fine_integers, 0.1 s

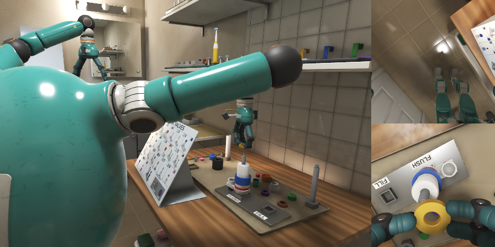R 349 -500 206, 0 -2 -100, 95 32 -1, 28, tips 0 -25 130, 12 20 131, -12 20 131. L 492 193 442, 0 0 -100, 0 -100 0, 126, tips 0 75 145, 12 -74 147, -12 -74 147. Base. Camera -503 -444 463, 96 18 -21, 19 -98 1
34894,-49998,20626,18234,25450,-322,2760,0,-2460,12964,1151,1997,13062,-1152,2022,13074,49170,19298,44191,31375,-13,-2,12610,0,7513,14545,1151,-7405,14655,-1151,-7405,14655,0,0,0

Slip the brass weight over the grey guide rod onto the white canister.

33747,-50044,19784,17913,25748,-263,1268,0,-2032,12809,1151,1600,12867,-1152,1633,12879,49225,19287,44155,31381,-13,1,12610,0,7514,14544,1151,-7405,14655,-1152,-7405,14655,7,4,0
